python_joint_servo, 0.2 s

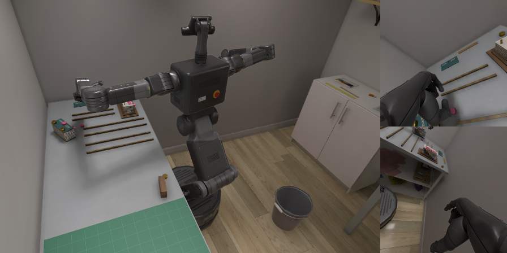R joints 39 101 -56 118 118 -41 -47, 324 -380 967, 0 0 -100, 64 77 0, 59, tips 15 -4 124, 15 97 125, 6 43 74, -10 40 66, -22 39 59. L joints 50 94 -62 101 83 -40 11, 419 519 966, 2 0 -100, -100 0 -2, 9, tips 17 -30 106, 18 -64 108, 6 -43 74, -10 -40 66, -22 -39 59. Torso joints 337. Base. Camera -958 794 1811, 62 -50 -61, -58 -81 6
right.servo_j([0.678, 1.771, -0.979, 2.058, 2.060, -0.713, -0.822])
right.gripper.move(0.059)
right.move_thumb(0.015, -0.004, 0.124)
right.move_index(0.015, 0.097, 0.125)
right.move_middle(0.006, 0.043, 0.074)
right.move_ring(-0.010, 0.040, 0.066)
right.move_little(-0.022, 0.039, 0.059)
left.servo_j([0.867, 1.642, -1.077, 1.759, 1.449, -0.690, 0.199])
left.gripper.move(0.009)
left.move_thumb(0.017, -0.030, 0.106)
left.move_index(0.018, -0.064, 0.108)
left.move_middle(0.006, -0.043, 0.074)
left.move_ring(-0.010, -0.040, 0.066)
left.move_little(-0.022, -0.039, 0.059)
torso.move(0.337)
base.move(0.000, 0.000, 0.000)

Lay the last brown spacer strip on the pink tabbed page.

right.servo_j([0.679, 1.773, -0.980, 2.060, 2.061, -0.712, -0.822])
right.move_ring(-0.010, 0.040, 0.065)
right.move_little(-0.021, 0.039, 0.059)
left.servo_j([0.867, 1.643, -1.078, 1.761, 1.449, -0.688, 0.200])
left.move_thumb(0.017, -0.029, 0.107)
left.move_index(0.017, -0.064, 0.108)
left.move_middle(0.006, -0.043, 0.075)
left.move_ring(-0.010, -0.040, 0.065)
base.move(0.032, -0.012, -0.105)
